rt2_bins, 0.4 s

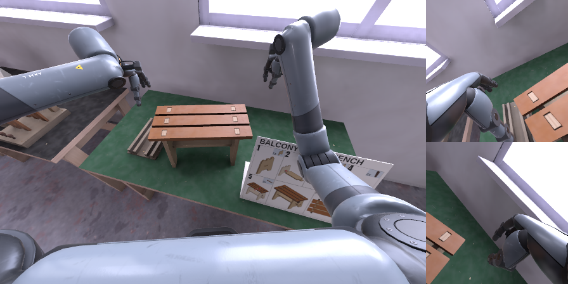R 628 -253 1137, 1 1 -100, 100 -1 1, 16, tips 16 24 124, 25 69 125, 6 44 75, -13 40 67. L 629 250 1103, 0 0 -100, -100 -1 0, 96, tips 17 13 122, 29 -106 123, 6 -107 125, -18 -107 121. Base. Camera 123 -4 1445, 59 -3 -81, -6 -100 0

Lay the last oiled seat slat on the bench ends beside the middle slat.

1 128 128 128 128 128 128 212 128 128 128 128 128 128 128 128 128 128 128 128 128 128 128 128 128 128 0 128 128 128 128 128 128 128 128 128 128 128 128 128 128 128
